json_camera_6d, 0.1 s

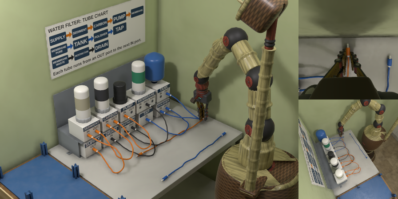R 311 97 2594, 12 79 60, 74 33 -58, 12. Camera 1418, 0 -87 -50
{"arm": {"position": [0.311, 0.097, 2.594], "rotation": [0.659, -0.515, 0.548, 0.743, 0.333, -0.581], "gripper": 0.012}}

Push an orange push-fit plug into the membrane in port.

{"arm": {"position": [0.343, 0.102, 2.558], "rotation": [0.659, -0.514, 0.549, 0.742, 0.329, -0.584], "gripper": 0.000}}
